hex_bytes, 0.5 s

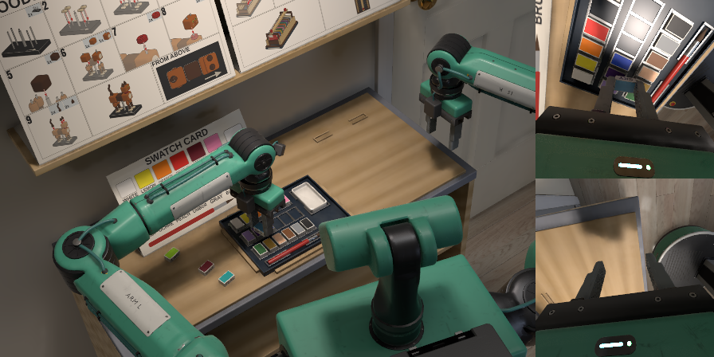R 280 1212 1350, 0 100 -1, 55 -1 -84, 60. L -117 1276 1175, 0 100 -1, 75 -1 -66, 29. Base. Camera 1331, -6 70 72, 100 8 0

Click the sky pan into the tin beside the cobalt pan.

800800800800800800749A3F7D58897FE7FFB2CD65800800800
